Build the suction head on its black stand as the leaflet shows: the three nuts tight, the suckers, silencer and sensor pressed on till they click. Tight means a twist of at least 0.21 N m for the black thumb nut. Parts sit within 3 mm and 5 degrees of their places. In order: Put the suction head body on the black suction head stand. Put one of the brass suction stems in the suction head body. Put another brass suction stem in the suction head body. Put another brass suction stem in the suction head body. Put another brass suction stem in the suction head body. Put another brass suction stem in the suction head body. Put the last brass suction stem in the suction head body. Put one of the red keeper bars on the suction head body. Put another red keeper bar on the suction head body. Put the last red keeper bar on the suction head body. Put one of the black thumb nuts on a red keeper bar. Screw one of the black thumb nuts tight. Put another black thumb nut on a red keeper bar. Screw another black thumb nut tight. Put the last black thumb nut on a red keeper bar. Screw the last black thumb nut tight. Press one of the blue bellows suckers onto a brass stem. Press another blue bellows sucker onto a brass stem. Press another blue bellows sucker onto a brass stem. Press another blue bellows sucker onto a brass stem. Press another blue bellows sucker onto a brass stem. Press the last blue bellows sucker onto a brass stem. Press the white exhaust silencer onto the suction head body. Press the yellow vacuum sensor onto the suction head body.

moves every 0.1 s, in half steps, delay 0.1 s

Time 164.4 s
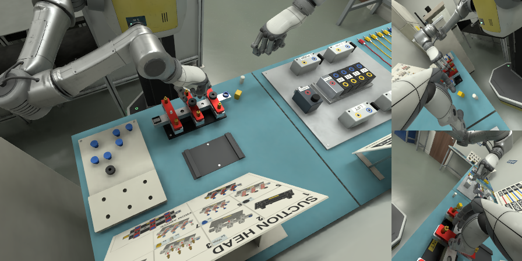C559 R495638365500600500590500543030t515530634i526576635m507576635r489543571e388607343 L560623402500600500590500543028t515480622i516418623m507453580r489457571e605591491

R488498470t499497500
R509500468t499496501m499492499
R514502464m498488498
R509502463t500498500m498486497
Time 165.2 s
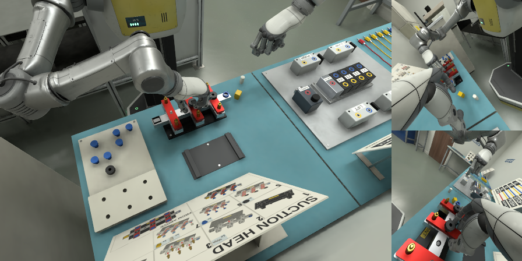C559 R502638358500600501590500543030t514526634i525574635m506571634r489543571e396607342 L559623401500600500590500543028t515480622i516418623m507453580r489457571e605591491

R504498532i500501500
R482498531
R479498534t501506499i501503500
R486498536t502509499
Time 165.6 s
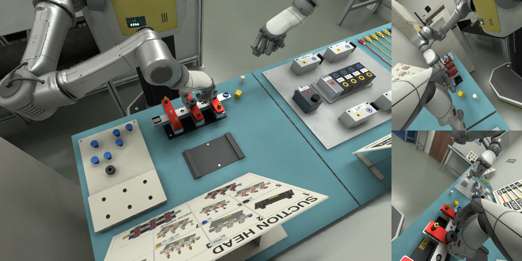C559 R502637364500600500590500543040t513518635i525575635m507575635r489543571e395607342 L559623401500600500590500543028t515480622i516418623m507453580r489457571e605591491

R487500531t502511499i500501500
R464500505t502512499e463496501
R442500476t502510499
R456498468t500501500
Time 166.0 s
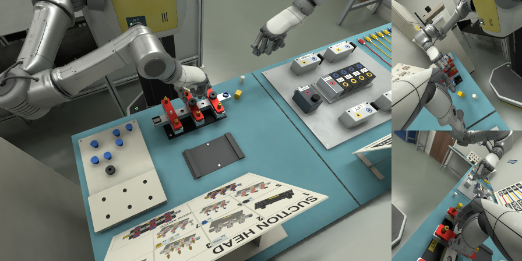C559 R494637364500600500590500543031t515531634i525576635m507581636r489543571e388607343 L560623402500600500590500543028t515480622i516418623m507453580r489457571e605591491

R489500472t499497500
R509502468t499496501m500492499
R513502462m499488498
R509500463t500498500m499486497
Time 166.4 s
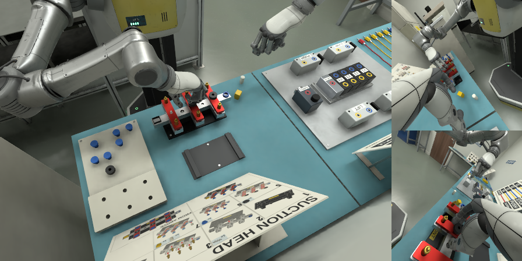C559 R496638360500600500590500543039t515527634i527581636m507582637r489543571e388606343 L560623402500600500590500543028t515480622i516418623m507453580r489457571e605591491

R510500472i498494500m499487498
R531500499i498489499m499493498
R552500524i498487499m500502501
R536498535i499494499m500505501
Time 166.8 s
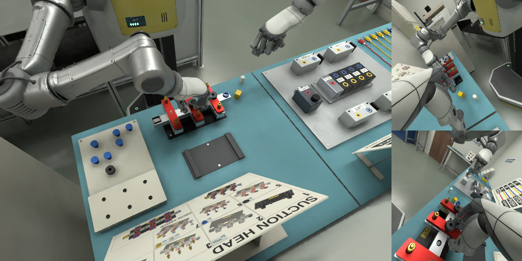C559 R504638359500600501590500543030t514526634i525573635m507572635r489543571e395606342 L560623401500600500590500543028t515480622i516418623m507453580r489457571e605591491

R504496532i500501500
R484498530
R482498535t501506499i501503500m500501500
R484498536t502509499
